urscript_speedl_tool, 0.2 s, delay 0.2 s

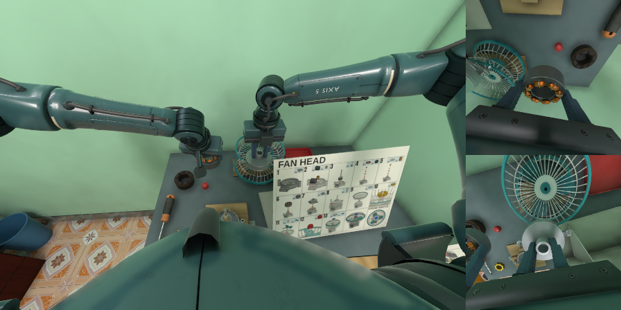R 87 376 345, 0 100 0, 100 0 6, 27. L -83 393 353, 5 91 42, -99 -1 12, 74. Base. Head -8 48. Camera 1371, 0 74 67, 100 0 0

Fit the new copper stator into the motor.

speedl(in_tool([0.000, 0.000, 0.000, 0.00, 0.00, 0.00]), a=5) # right
rq_move(253) # right
speedl(in_tool([0.188, -0.114, -0.083, 0.08, 0.01, 0.22]), a=5) # left
rq_move(107) # left
set_base([0.000, 0.000, 0.00])
set_head([0.00, 0.00])
